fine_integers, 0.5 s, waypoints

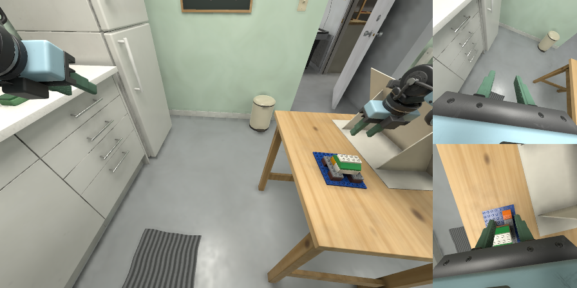R 703 -445 146, 30 -1 -95, -4 -100 0, 42. L 526 326 342, 73 11 -67, 16 -99 1, 42. Base. Camera 226 8 481, 74 7 -67, 9 -100 0
70251,-44506,14597,31024,-708,4727,4153,52635,32620,34230,-28169,-2310,-12495,4185,0,0,0

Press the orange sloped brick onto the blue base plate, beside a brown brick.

68352,-45686,25597,31011,-715,4577,4153,52723,32603,34157,-28172,-2310,-12494,4185,24,28,1
